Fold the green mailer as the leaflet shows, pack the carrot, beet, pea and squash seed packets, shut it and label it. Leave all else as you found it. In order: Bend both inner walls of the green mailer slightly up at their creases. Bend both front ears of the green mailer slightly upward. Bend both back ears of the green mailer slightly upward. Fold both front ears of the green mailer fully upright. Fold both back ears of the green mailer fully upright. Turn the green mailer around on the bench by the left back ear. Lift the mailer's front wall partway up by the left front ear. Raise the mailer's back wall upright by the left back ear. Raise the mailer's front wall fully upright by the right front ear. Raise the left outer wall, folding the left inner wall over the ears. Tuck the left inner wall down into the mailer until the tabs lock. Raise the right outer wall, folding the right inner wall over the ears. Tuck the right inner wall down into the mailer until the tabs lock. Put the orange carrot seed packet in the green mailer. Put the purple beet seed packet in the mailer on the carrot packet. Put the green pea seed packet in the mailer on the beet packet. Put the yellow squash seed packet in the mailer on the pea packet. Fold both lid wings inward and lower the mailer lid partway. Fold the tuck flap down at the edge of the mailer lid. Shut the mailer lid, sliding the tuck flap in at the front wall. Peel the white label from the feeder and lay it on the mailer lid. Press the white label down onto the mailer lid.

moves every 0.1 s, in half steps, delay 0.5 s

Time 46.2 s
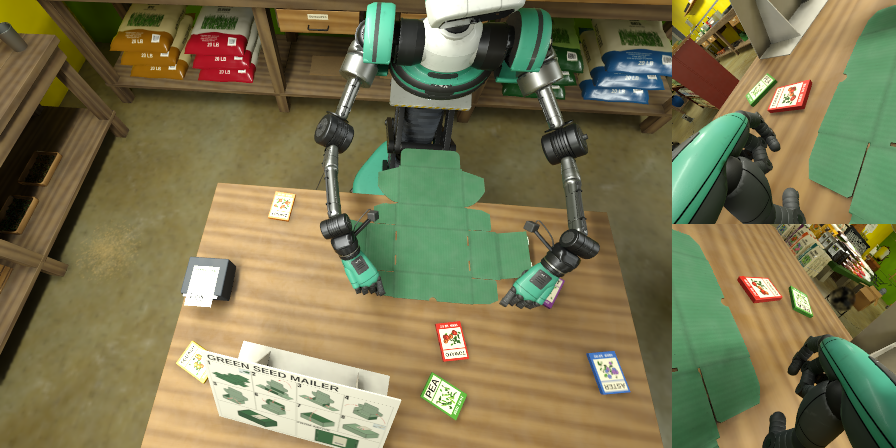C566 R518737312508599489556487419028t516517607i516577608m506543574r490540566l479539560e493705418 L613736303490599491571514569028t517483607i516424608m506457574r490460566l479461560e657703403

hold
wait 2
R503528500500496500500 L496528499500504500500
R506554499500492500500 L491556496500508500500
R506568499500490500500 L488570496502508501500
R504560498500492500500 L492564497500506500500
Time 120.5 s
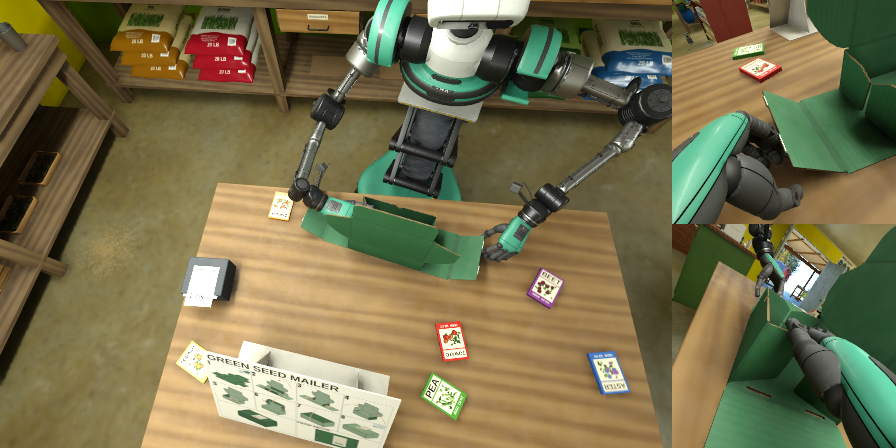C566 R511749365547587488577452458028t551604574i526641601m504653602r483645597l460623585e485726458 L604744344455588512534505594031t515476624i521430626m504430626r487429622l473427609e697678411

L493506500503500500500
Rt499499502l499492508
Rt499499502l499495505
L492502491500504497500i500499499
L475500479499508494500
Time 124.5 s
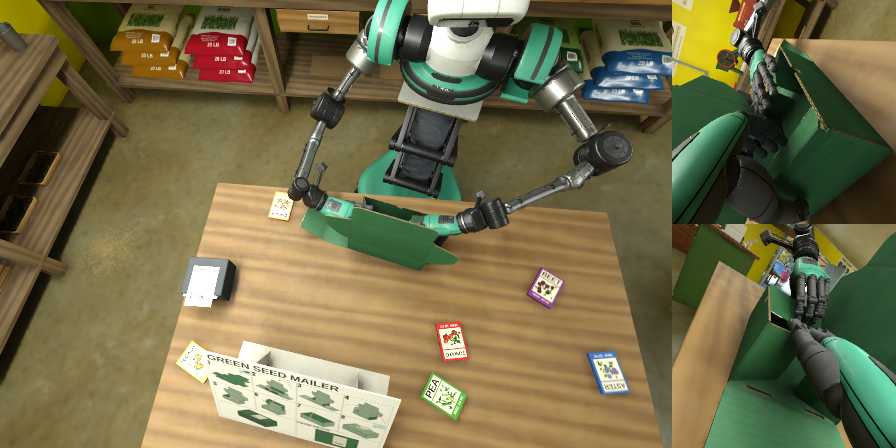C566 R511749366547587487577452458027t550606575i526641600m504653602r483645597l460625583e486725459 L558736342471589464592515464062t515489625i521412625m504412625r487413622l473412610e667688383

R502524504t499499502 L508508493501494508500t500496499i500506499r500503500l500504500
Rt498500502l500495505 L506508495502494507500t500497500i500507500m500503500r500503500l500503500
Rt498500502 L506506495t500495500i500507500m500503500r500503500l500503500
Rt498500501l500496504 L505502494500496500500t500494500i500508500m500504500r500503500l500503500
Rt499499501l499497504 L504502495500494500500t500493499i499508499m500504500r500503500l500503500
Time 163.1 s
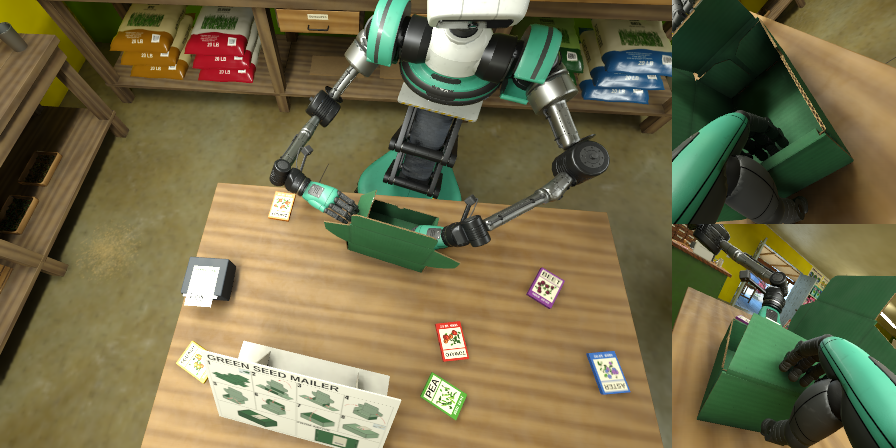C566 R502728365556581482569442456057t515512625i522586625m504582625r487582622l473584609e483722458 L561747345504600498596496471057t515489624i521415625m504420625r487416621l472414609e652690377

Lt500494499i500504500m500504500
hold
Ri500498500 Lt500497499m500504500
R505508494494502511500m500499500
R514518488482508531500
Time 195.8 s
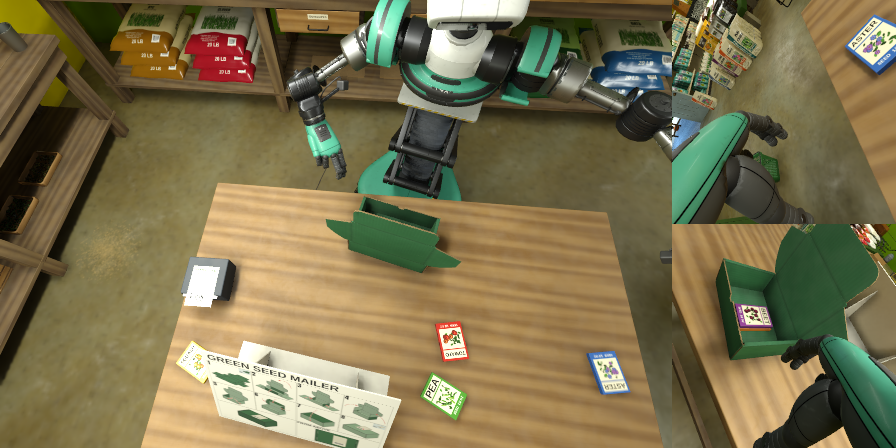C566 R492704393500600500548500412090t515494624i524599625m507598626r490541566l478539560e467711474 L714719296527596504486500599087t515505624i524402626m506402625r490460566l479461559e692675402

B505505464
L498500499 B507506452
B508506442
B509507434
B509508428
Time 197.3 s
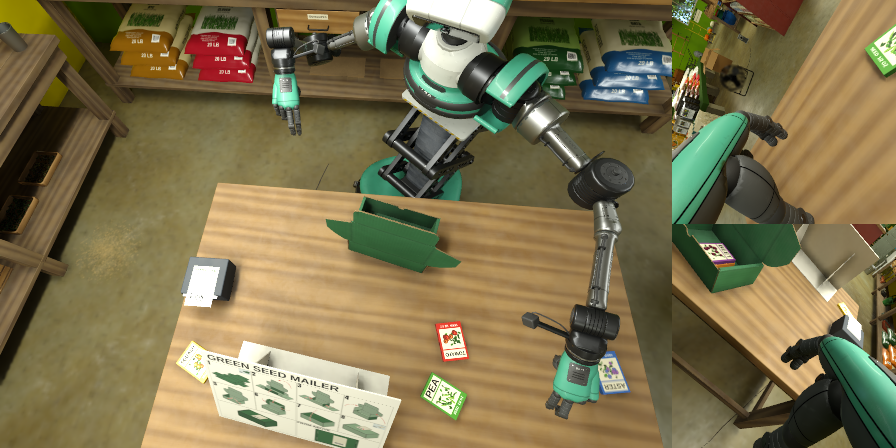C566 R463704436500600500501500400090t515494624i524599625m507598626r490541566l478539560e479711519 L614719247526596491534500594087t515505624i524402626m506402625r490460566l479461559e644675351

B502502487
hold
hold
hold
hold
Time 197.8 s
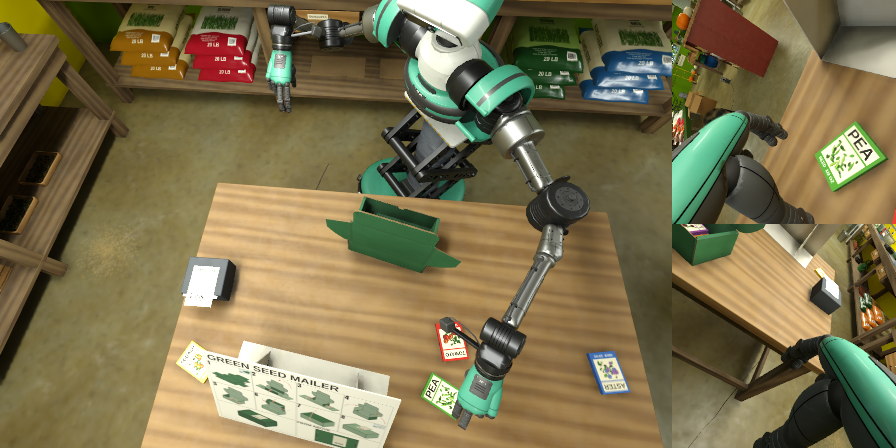C566 R457704457500600500481500402090t515494624i524599625m507598626r490541566l478539560e490711536 L568719242524596486552500586087t515505624i524402626m506402625r490460566l479461559e618675338

hold
L500532497
L501564496
L499586494500498500500
L499590494
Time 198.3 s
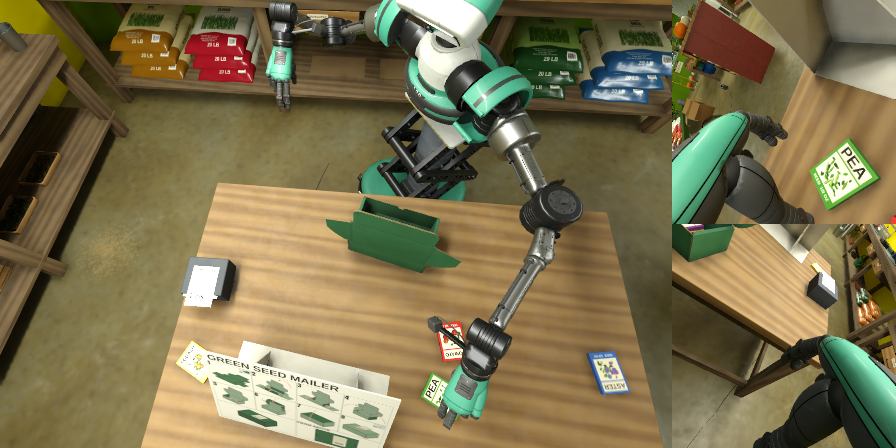C566 R457704460500600500479500402090t515494624i524599625m507598626r490541566l478539560e491711537 L563719242523596485554500584087t515505624i524402626m506402625r490460566l479461559e615675337

L498586496
L501576496
L500560497
L500544500t500497500i500502500m500503500
L499524502t500491500i500507500m500508500
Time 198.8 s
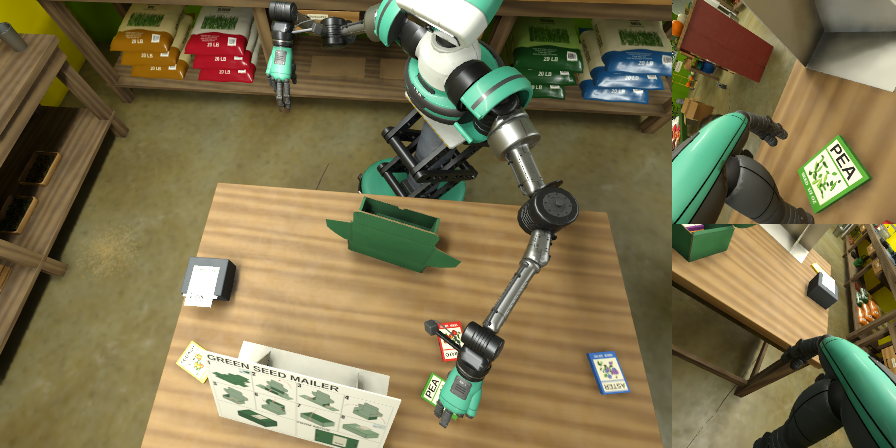C566 R457704460500600500479500402090t515494624i524599625m507598626r490541566l478539560e491711537 L563730241523596486553500585087t515505624i524402626m506402625r490460566l479461559e614677337

Lt500488500i501511500m500512500
L503514500502500497500t500488500i501513500m500512500
Lt501487500i501514501m500510500
Lt501499500i501515501m500501500
Lt501497501i501504501m500501500
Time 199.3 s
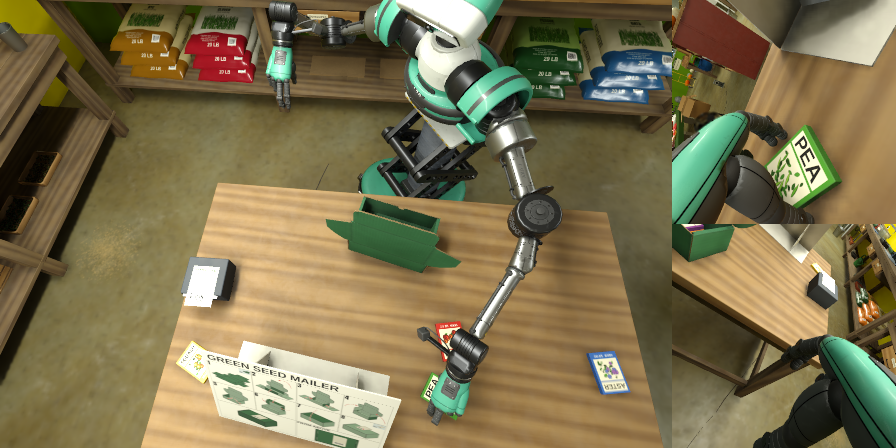C566 R457704460500600500479500402090t515494624i524599625m507598626r490541566l478539560e491711537 L563748240522596485553501585086t515504624i523403626m506403625r490460566l479461559e609682336

Lt501493500i501506501m500504499r500499498l500500499
Lt502488500i501507501m500507499r500500497l500500497
Lt502488500i501509501
Lt502488500m500507499r500500497
Li501510501r500500497l501499498
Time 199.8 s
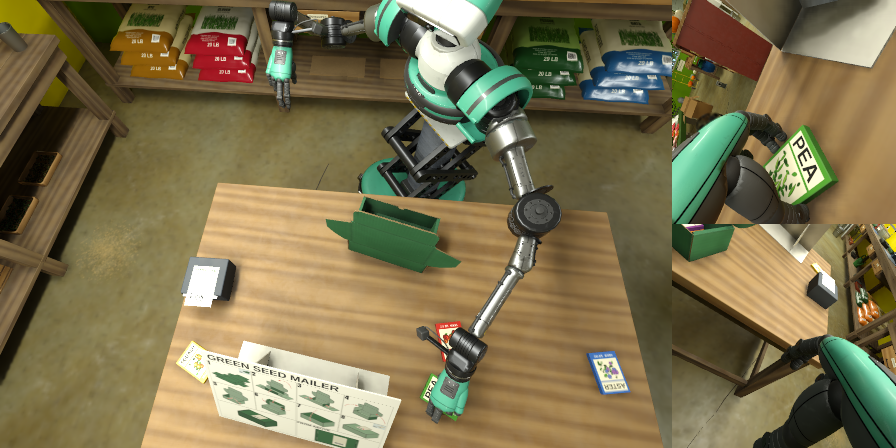C566 R457704460500600500479500402090t515494624i524599625m507598626r490541566l478539560e491711537 L562748240522596484553502585071t514496624i523406625m506414626r490460566l479461559e609683336

Lt501488500l501499498
Lm500508499r500500497l501499498
Ll500500498
hold
Lr500499497l500500498
hold
L504512501
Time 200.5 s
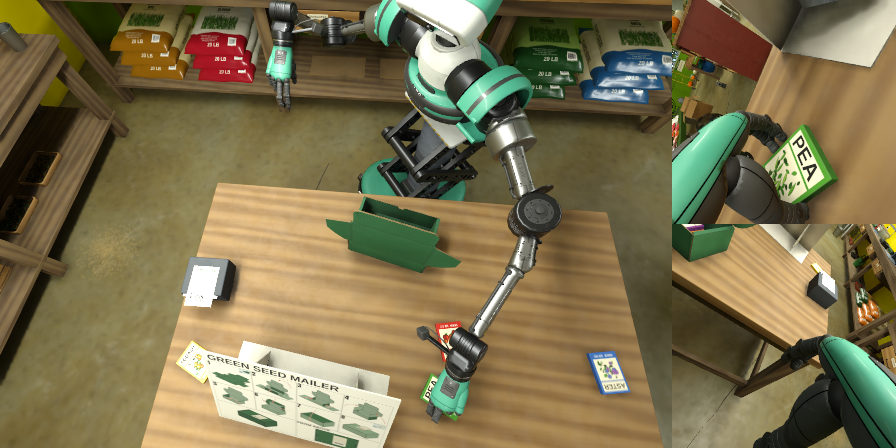C566 R457704460500600500479500402090t515494624i524599625m507598626r490541566l478539560e491711537 L562748240522596484553502585070t514495624i523405625m506414625r491460560l479460554e610683336

L504502501r499499499l500499499
L504488501
L503460502
L499428502r500498499
L500406500
L500400500
L500410500
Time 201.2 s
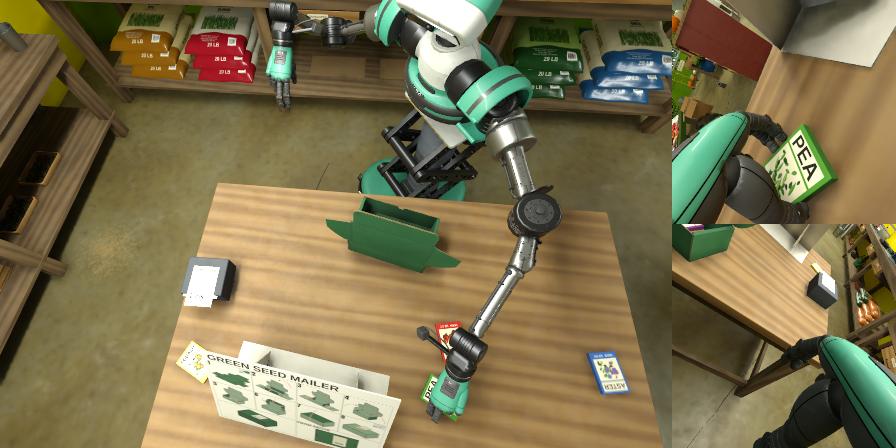C566 R457704460500600500479500402090t515494624i524599625m507598626r490541566l478539560e491711537 L562748240522596484553502585068t515494624i523407625m506414625r490459557l479459552e610683336

L500428500
L501460498
L500486500
Lt499489500
L500500500
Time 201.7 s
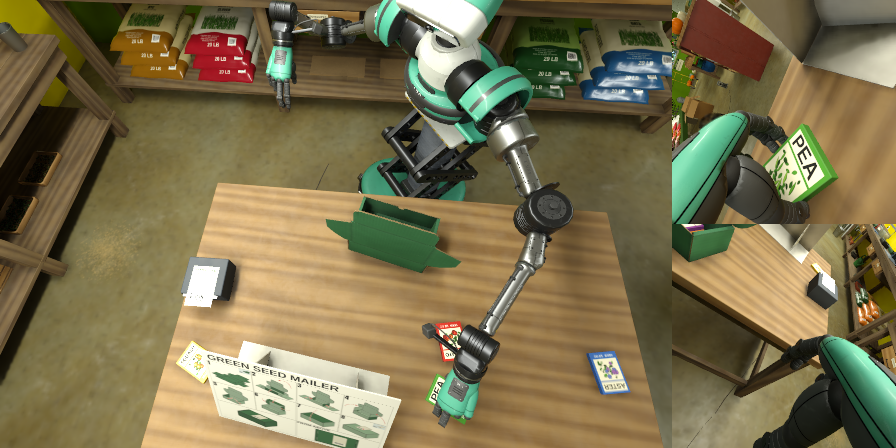C566 R457704460500600500479500402090t515494624i524599625m507598626r490541566l478539560e491711537 L563730240523596485553500585065t515494624i524413626m506414625r490457556l478458551e613678336

hold
B498499507
B496497518
B493494532
B490492544
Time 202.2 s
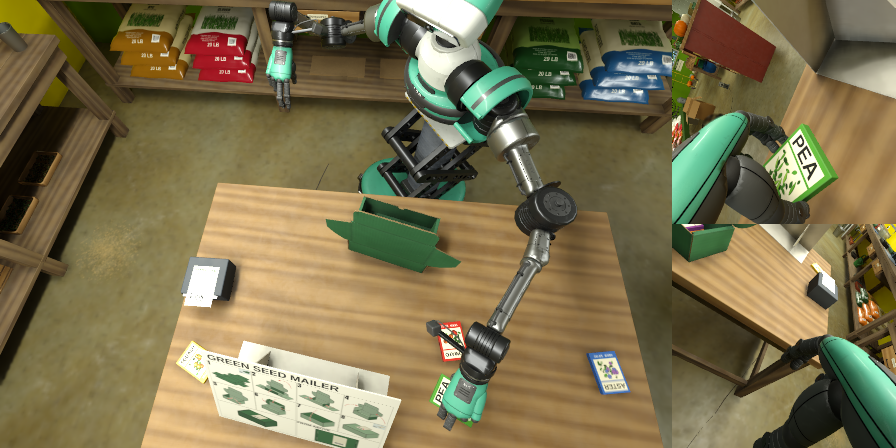C566 R457704460500600500479500402090t515494624i524599625m507598626r490541566l478539560e491711537 L563720240523596486553500585065t515494624i524413626m506414625r490457556l478458551e613676336

B487491555
B486489564
B485487571
B484486576
B483487578
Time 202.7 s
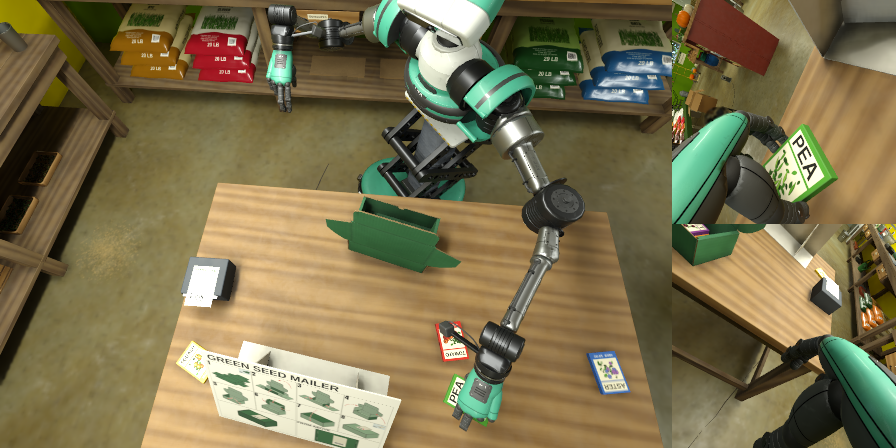C566 R458704455500600500484500401090t515494624i524599625m507598626r490541566l478539560e489711534 L574720241524596487549500587065t514494624i524413626m506414625r490457556l478458551e620676339

B483487577
B484487574
Lt498489500m501509499 B485487570
B486489563
B488491553
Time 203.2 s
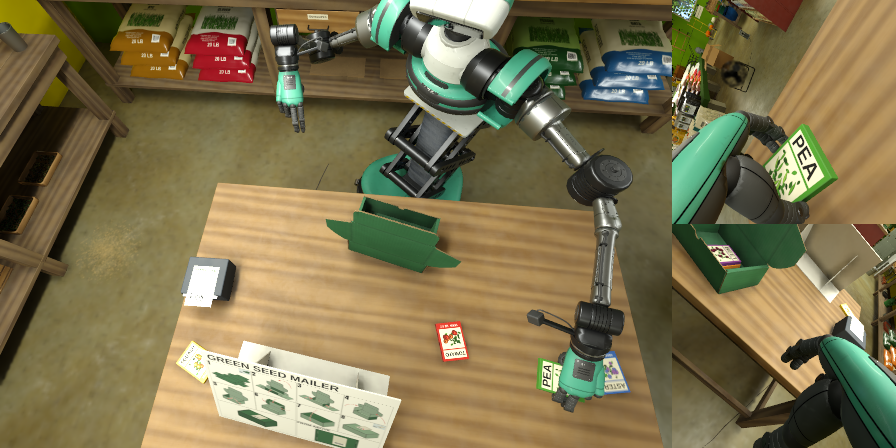C566 R469704431500600500511500401090t515494624i524599625m507598626r490541566l478539560e477711513 L638720256527596494524500597065t514494624i524413626m506414625r490457556l478458551e659676366

B491493541
B494495529
Lt501489500 B497497516
hold
hold
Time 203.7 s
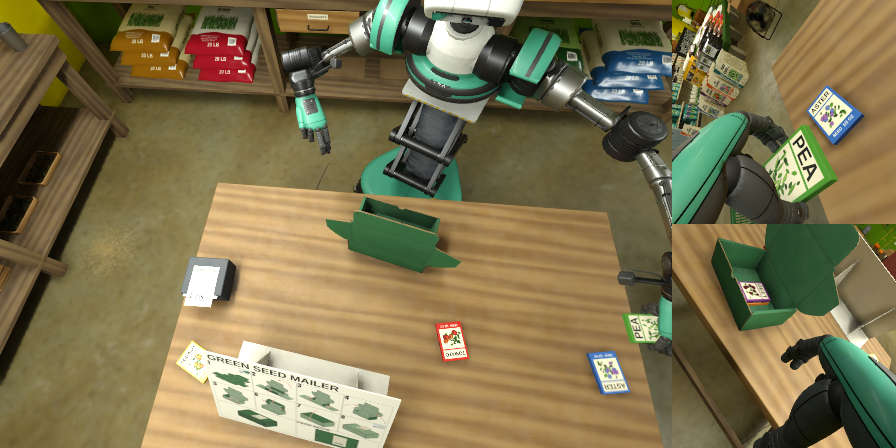C566 R485704412500600500536500407090t515494624i524599625m507598626r490541566l478539560e472711494 L693720285527596500498500600065t513494624i524413626m507414625r490457556l478458551e685676395

hold
hold
hold
hold
hold
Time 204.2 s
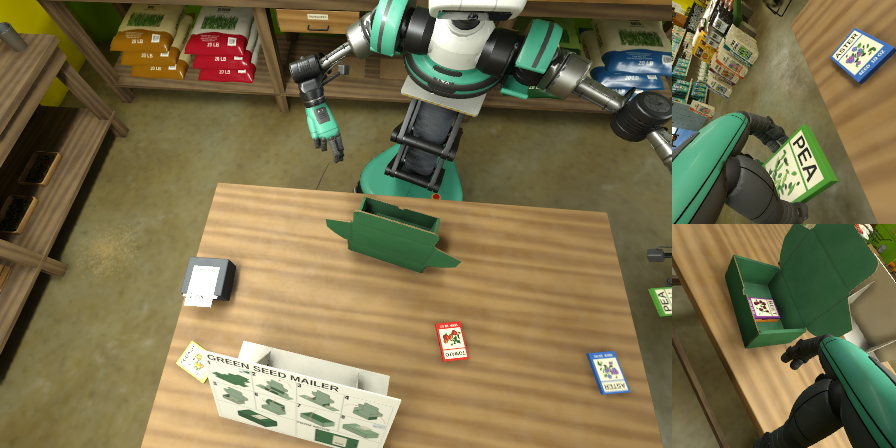C566 R491704407500600500543500409090t515494624i524599625m507598626r490541566l478539560e471711489 L708720296527596502491500600065t513494625i524413626m507414625r490457556l478458551e689676403

L474484498500508500500t502488500i499501500m499508499
L446468495500516500500
L422452494500522500500
L409448495500526500500
L401450499500530500500t499489499i500502500
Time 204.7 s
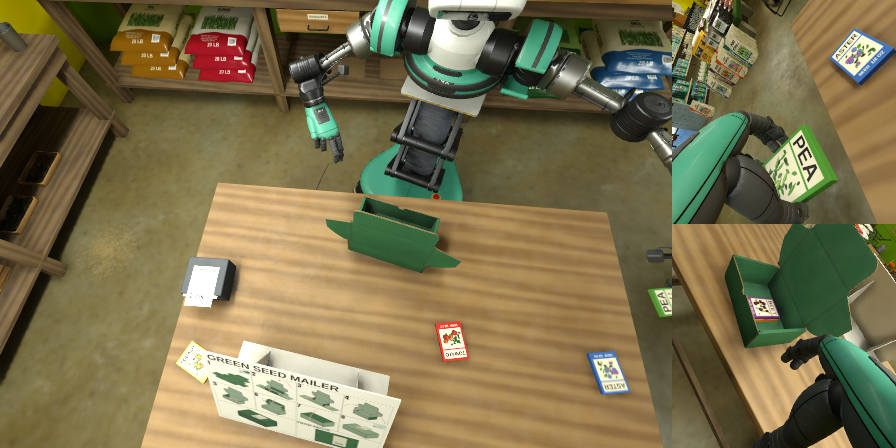C566 R491704407500600500542500409090t515494624i524599625m507598626r490541566l478539560e471711489 L707720296527596503491500600065t513494625i524413626m507414625r490457556l478458551e689676402

L396460505502532501500
L394470516502534501500
L394482526502536501500
L395494534499536502500
L396504540499536502500
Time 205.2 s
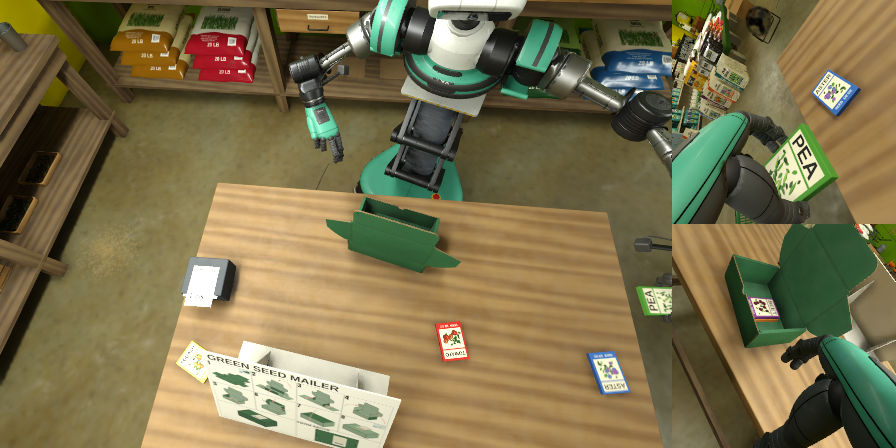C566 R490704407500600500542500409090t515494624i524599625m507598626r490541566l478539560e471711489 L687709294528596497512500599065t515493625i523412626m506414625r490457556l478458551e689675402

L398510544502536501500
L398512547502536501500
L400514548502536501500
L400514548502536501500e502496501
L400514548502536501500
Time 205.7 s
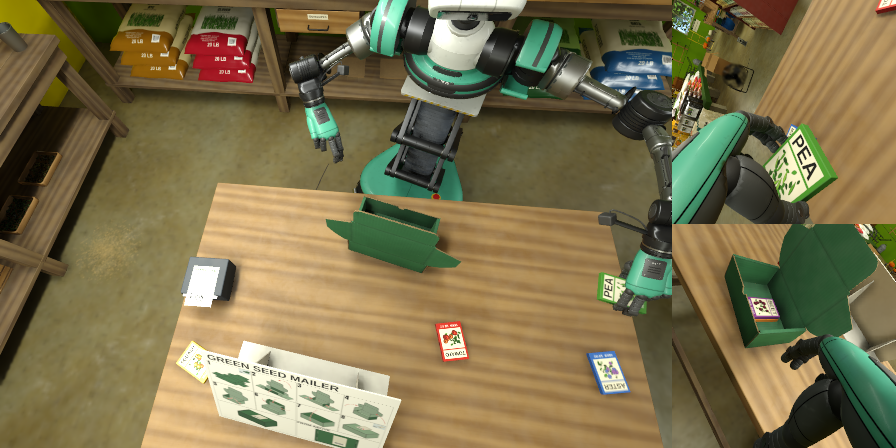C566 R490704407500600500542500409090t515494624i524599625m507598626r490541566l478539560e471711489 L662705300526596488540500592065t515493624i523413626m506414625r490457556l478458551e689675403

L401512546502534501500
L398514547502536501500
L398512547500536503500t498489500
L401512546500536503500
L401512546502536501500
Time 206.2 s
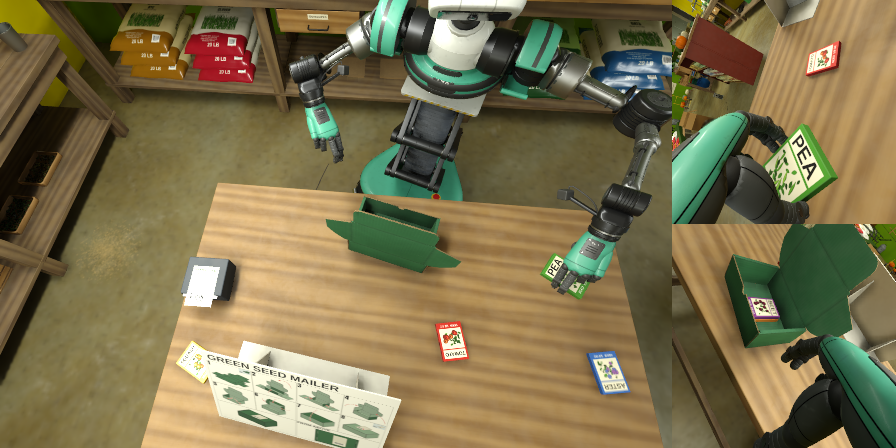C566 R491704407500600500542500409090t515494624i524599625m507598626r490541566l478539560e471711489 L635708311521596481567500574065t515493624i523413626m506414625r490457556l478458551e691675404

L399514545500536500500e467506471
L398514547500536500500e464500468
L401512546500536500500e459504467
L401512546502536501500e455510467
L399512545500536503500
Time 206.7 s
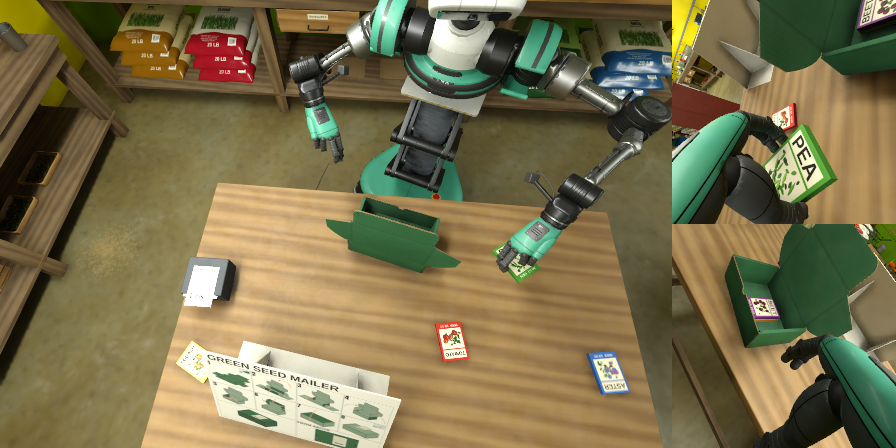C566 R490704407500600500542500409090t515494624i524599625m507598626r490541566l478539560e471711489 L608712323513596476588500548065t513494624i523413626m506414625r490457556l478458551e687676400

L401512546499534502500
L401512546500534500500
L401512546500536500500t501489500
L399514545500536500500e430508473
L399514545499536502500
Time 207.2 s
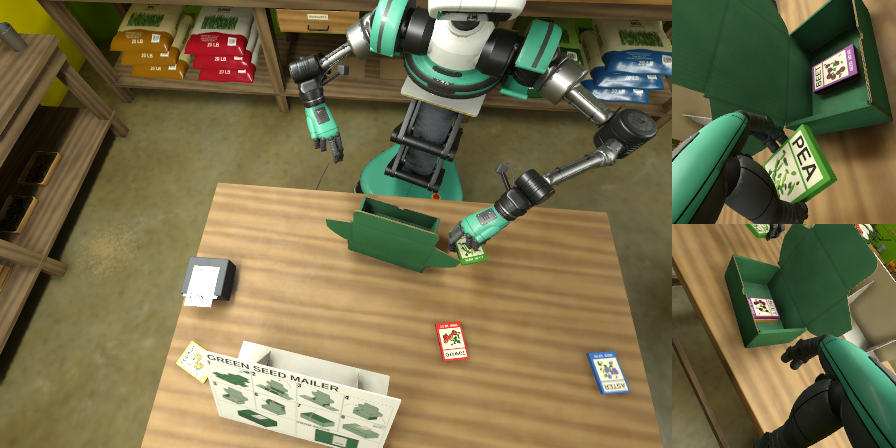C566 R490704407500600500542500409090t515494624i524599625m507598626r490541566l478539560e471711489 L581716335505596473599500517065t513494624i523413626m506414625r490457556l478458551e676678391

L403518543499534502500
L414532536502530501500
L442554514502520501500
L472576494
L492574487499502502500e488526503
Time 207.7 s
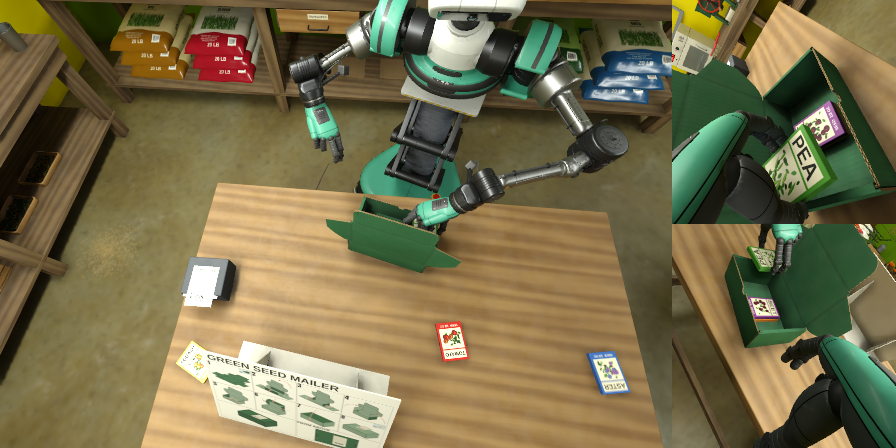C566 R490704407500600500542500409090t515494624i524599625m507598626r490541566l478539560e471711489 L551719348495596473598499481065t514494624i523413626m506414625r490457556l478458551e654681381

L497558490
L501540496
L500532500
L500516500
hold
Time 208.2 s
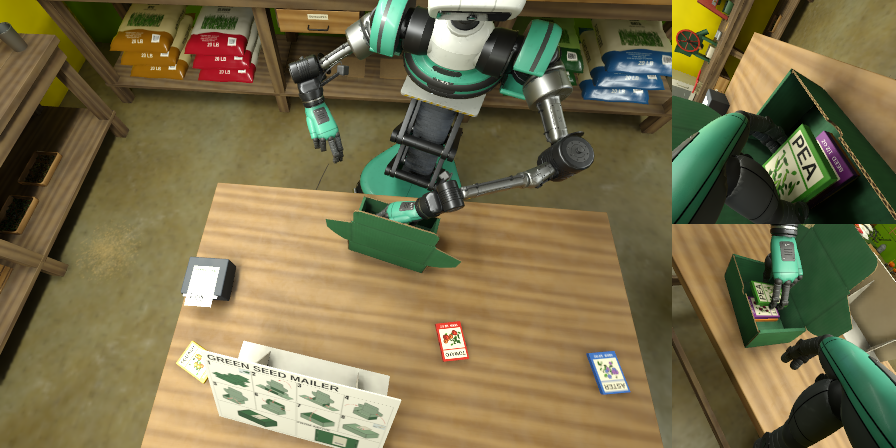C566 R490704407500600500542500409090t515494624i524599625m507598626r490541566l478539560e471711489 L537733351491596475594500466065t514494624i523413626m506414625r490457556l478458551e642688380

hold
hold
Lt500494500i500501500m500504500
L502502501t500499500i500500501m500501500
Lt500501500i500499500m500499500
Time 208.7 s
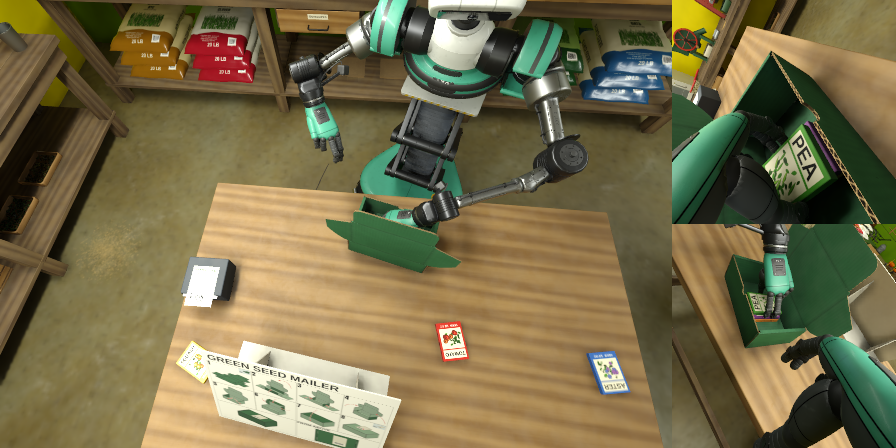C566 R490704407500600500542500409090t515494624i524599625m507598626r490541566l478539560e471711489 L537741350490596474594501466065t514494624i523413626m506414625r490457556l478458551e641691381

Lt500502500i500498500m500498500
Lt500502500i500497500m500498500
Lt500503500i500496500m500497500
Lt500504500i501492500m500494500r500502504l500501502
Lt501504500i501491499m500495500r500501503l500502505
Lt501502500i501492499r500502507l500501504
Li501498499
Li500502500r500500504l500500502
Li500503500r500500502
L500498500r500500502
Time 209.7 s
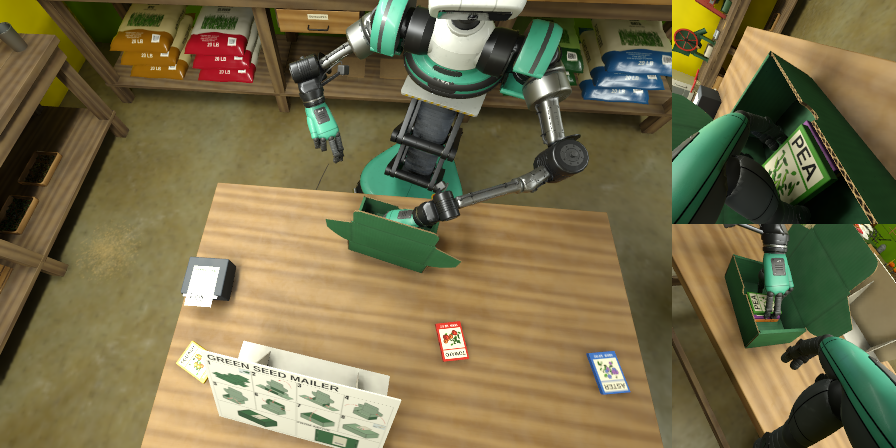C566 R491704407500600500542500409090t515494624i524599625m507598626r490541566l478539560e471711489 L537741350490596474594501466076t514499624i523407626m506408625r490458558l478459552e641692381

L500496500l500500502
L500488500r500500502
L500476500r500501501
L500458500l501500501
L500440500l501501501
L504420498t500505500i500496500m500495500
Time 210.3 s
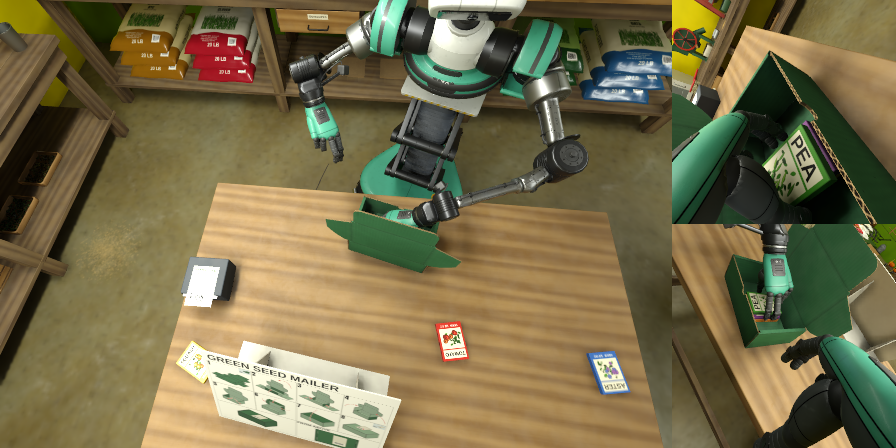C566 R490704407500600500542500409090t515494624i524599625m507598626r490541566l478539560e471711489 L537741350490596474594500466079t515500624i524406625m506406625r490459565l478460557e641691381

L511400496501498506500i500495500e514460495
L525392493505494514500e537462500
L544392491508488523500
L557398487511486528500
L561400485512486531500
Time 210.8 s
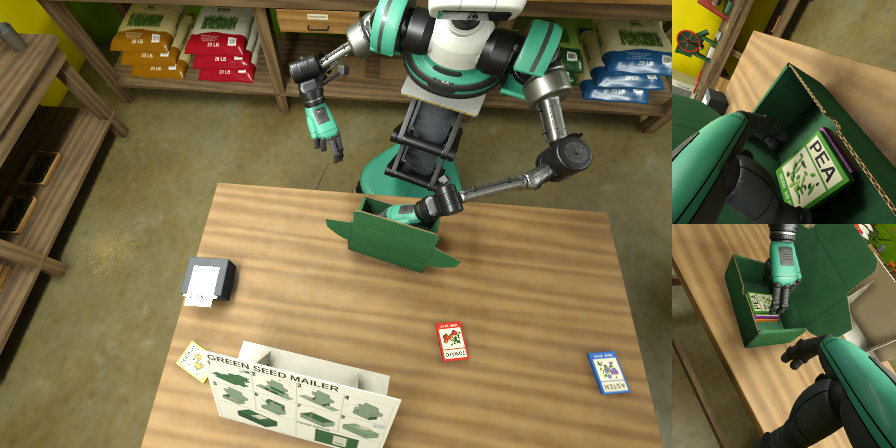C566 R490704407500600500542500409090t515494624i524599625m507598626r490541566l478539560e471711489 L537731350490596474594500466079t515500624i524406625m506406625r490460566l479461559e642689380

L558400486511486533500
L558400486511486533500e567488524
L558402486512486531500
L560400487512486531500
L560402487512486531500
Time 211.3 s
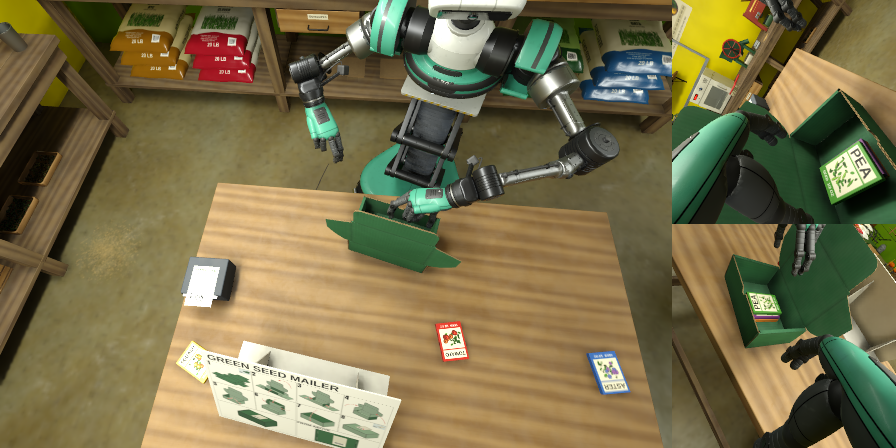C566 R491704407500600500542500409090t515494624i524599625m507598626r490541566l478539560e471711490 L547703348475594478595519475089t515505624i524401625m506401625r490460566l479461559e653681381

L558402486511486533500
L558404486511486533500
L558402486510486530500e540486527
L557402487510486530500
L557404487509486532500
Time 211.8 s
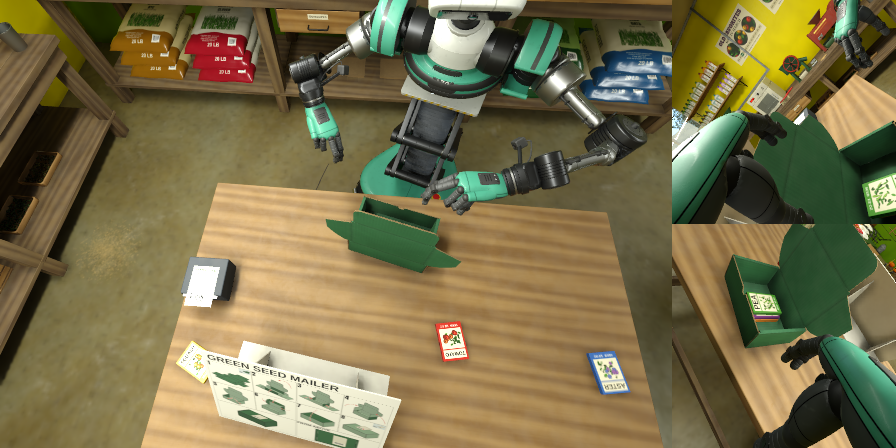C566 R490704407500600500542500409090t515494624i524599625m507598626r490541566l478539560e471711490 L561676345451585482587548490089t515505624i524401625m506401625r490460566l479461559e670679388

L554410488510486530500
L550416490510486527500
L536438495507490520500
L518470496
L501494498500500503500
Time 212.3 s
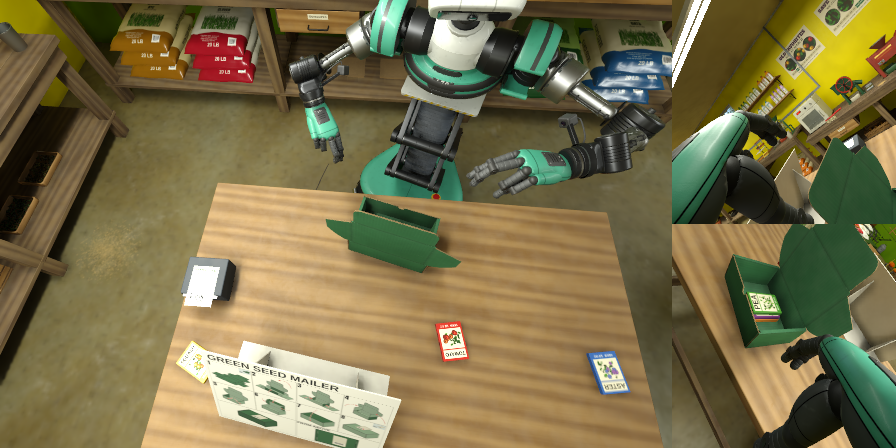C566 R490704407500600500542500409090t515494624i524599625m507598626r490541566l478539560e471711489 L576650342431569481570571505089t515505624i524401625m506401625r490460566l479461559e681677394

L498500499
hold
hold
hold
hold
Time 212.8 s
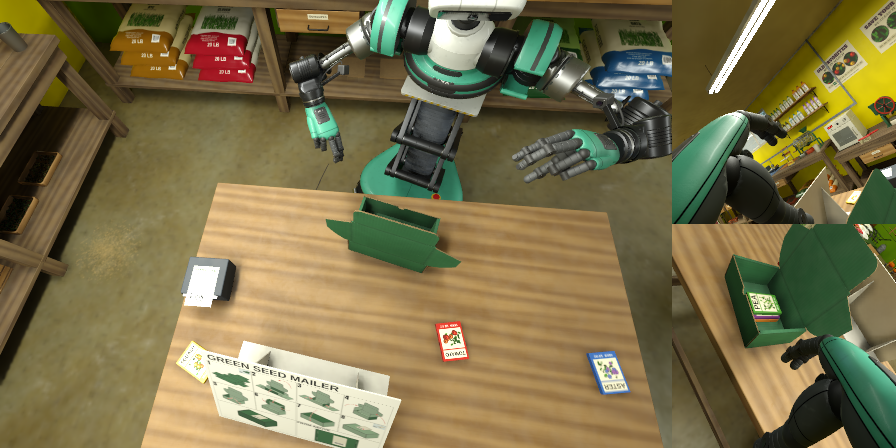C566 R491704407500600500542500409090t515494624i524599625m507598626r490541566l478539560e471711489 L585634340421558479556582515089t515505624i524401625m506401625r490460566l479461559e685675398

B500499501
B499496502
L499498502 B499493504
B498490506
B498487508
B498484510
B498482512
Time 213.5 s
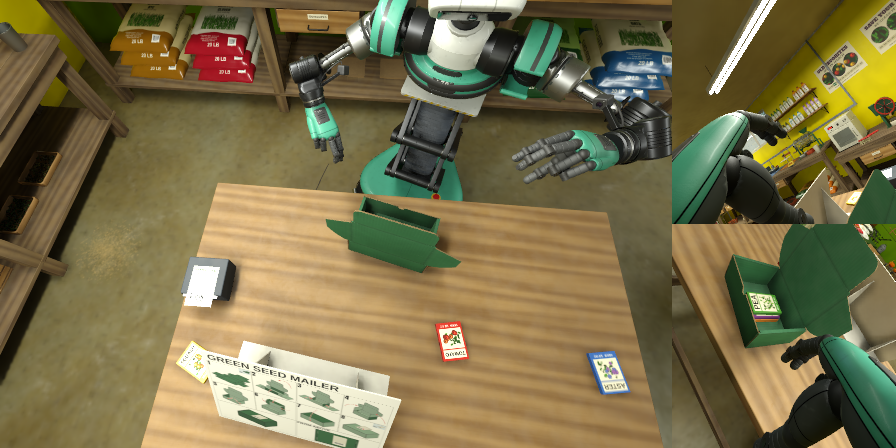C566 R490704407500600500543500410090t515494624i524599625m507598626r490541566l478539560e471711489 L585634340421558479556582515089t515505624i524401625m506401625r490460566l479461559e685675398

B497480513
B496477515
B496473517
B496471518
B495468519
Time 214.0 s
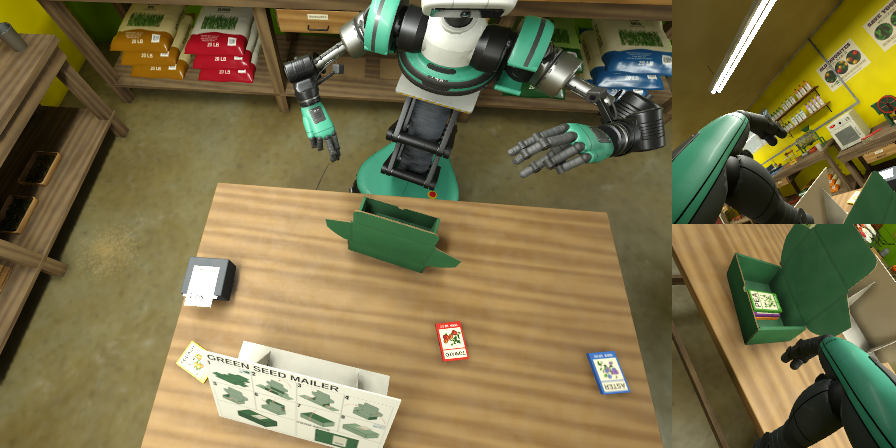C566 R487704408500600500545500411090t515494624i524599625m507598626r490541566l478539560e466711490 L584634343422557476555582517089t515505624i524401625m506401625r490460566l479461559e682675404

B495466521
B495463523
B495461525
B494459526
B494457528
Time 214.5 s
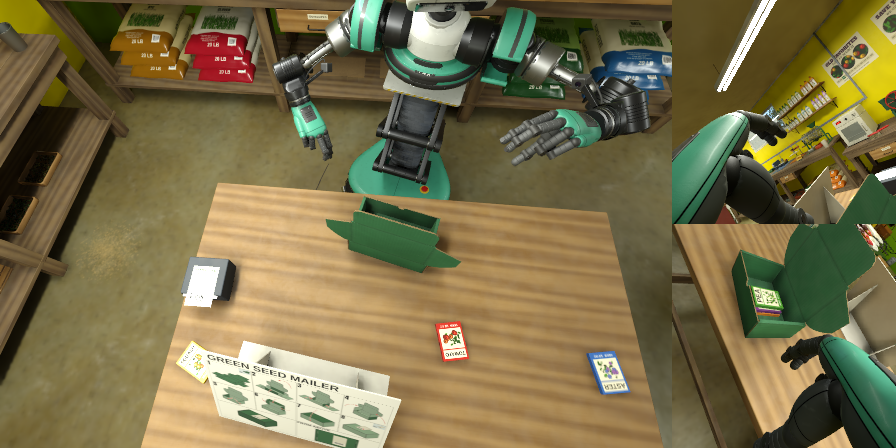C566 R480704409500600500551500414090t515494624i524599625m507598626r490541566l478539560e453711489 L580634351423558471554582520089t515505624i524401625m506401625r490460566l479461559e674675419

B493454529
B493452530
B493450531
B493449532
B493447533
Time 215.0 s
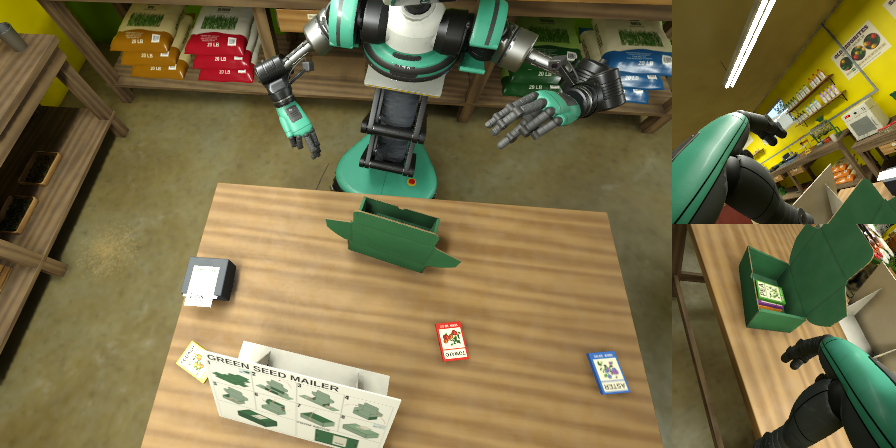C566 R470704410500600500559500419090t515494624i524599625m507598626r490541566l478539560e435711488 L575634362426558464552582525089t515505624i524401625m506401625r490460566l479461559e663675438

B493445535
B493443536
B492442537
B492440537
B492439538
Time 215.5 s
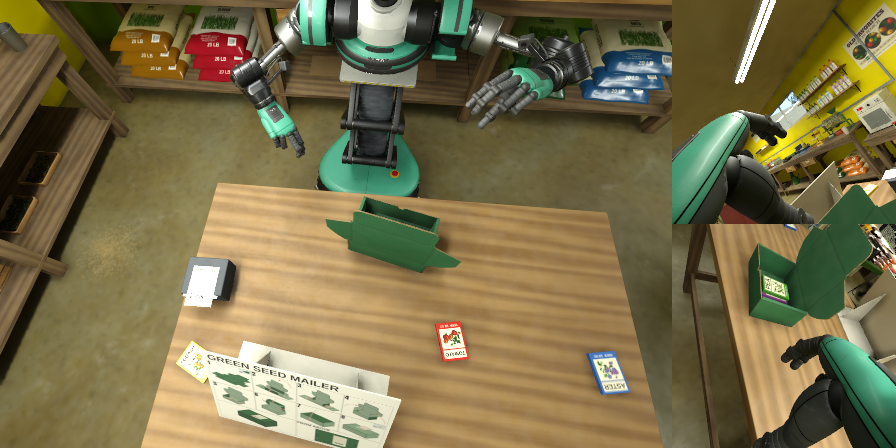C566 R458704411500600500567500426090t515494624i524599625m507598626r490541566l478539560e418711484 L568634374431558457549582530089t515505624i524401625m506401625r490460566l479461559e649675456

B492438539
B492437540
B492436540
B492435540
B492434541
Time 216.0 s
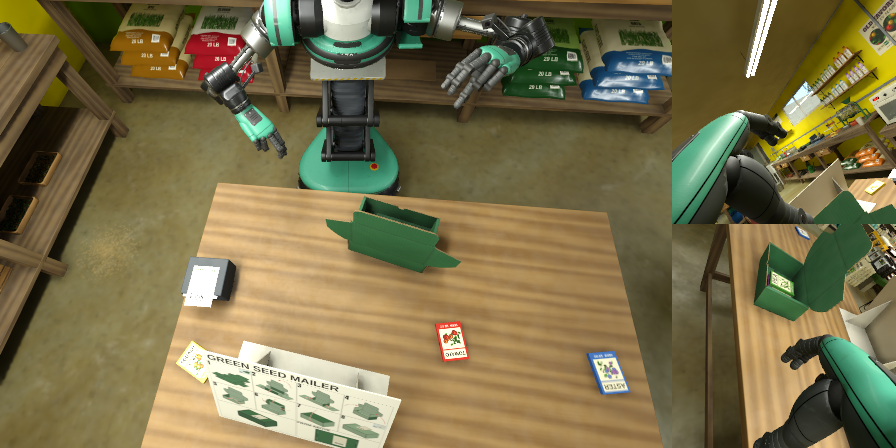C566 R444704409500600500576500435090t515494624i524599625m507598626r490541566l478539560e394711477 L557634387437557448544582537089t515505624i524401625m506401625r490460566l479461559e627675480

B492434542
B491434542
B491433542
B492433542
B492433542
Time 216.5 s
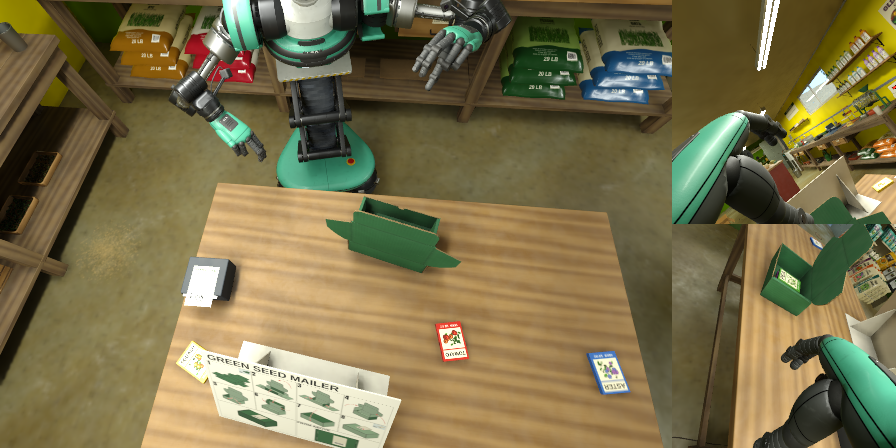C566 R428704405500600500585500447090t515494624i524599625m507598626r490541566l478539560e369711465 L543634400445557439538582543089t515505624i524401625m506401625r490460566l479461559e599675502

B491433542
B491433542
B492434541
B492434541
B492435541
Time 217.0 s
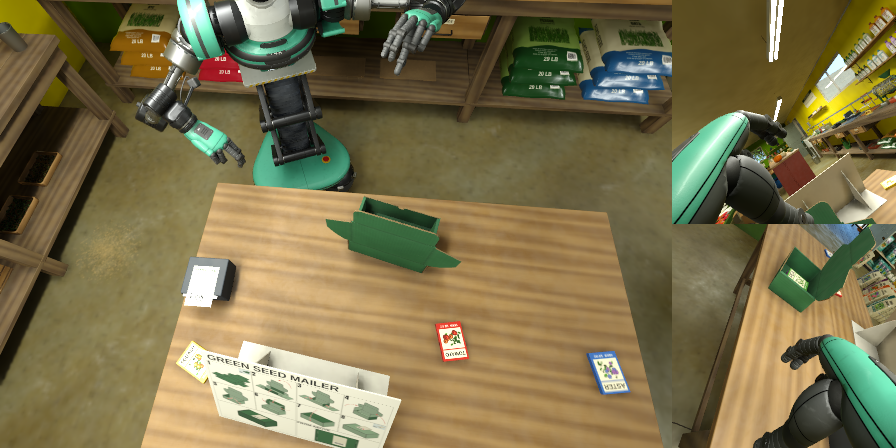C566 R412704399500600500592500461090t515494624i524599625m507598626r490541566l478539560e345711449 L527634412455557431531582548089t515505624i524401625m506401625r490460566l479461559e566675521

B492435541
B492436540
B492437539
B492438539
B492439538
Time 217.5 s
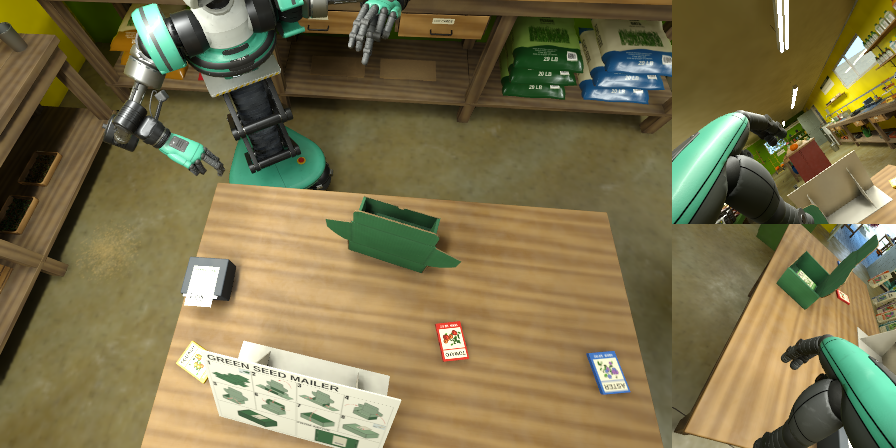C566 R396704389500600500597500477090t515494624i524599625m507598626r490541566l478539560e319711424 L507634421468558425523582553089t515505624i524401625m506401625r490460566l479461559e523675536

B492441537
B492442536
B492444536
B493445535
B493447533
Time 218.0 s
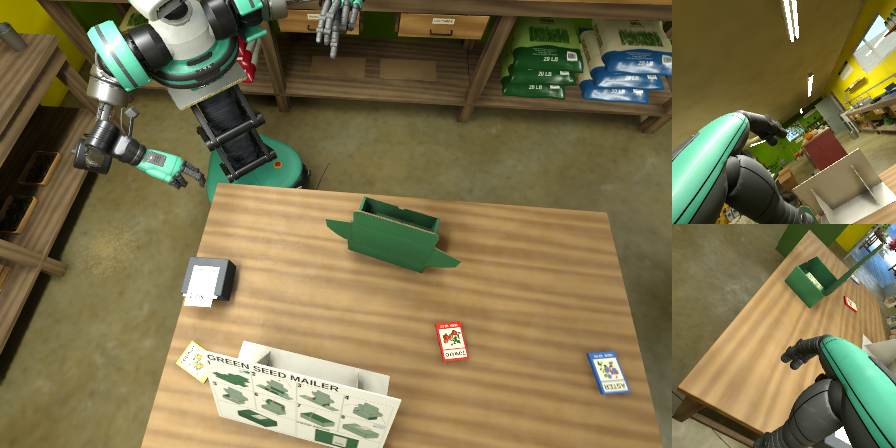C566 R385704379500600500600500490090t515494624i524599625m507598626r490541566l478539560e306711407 L491634426478557421516582555089t515505624i524401625m506401625r490460566l479461559e495675541

B493448532
B493451531
B494453530
B494455529
B494456527
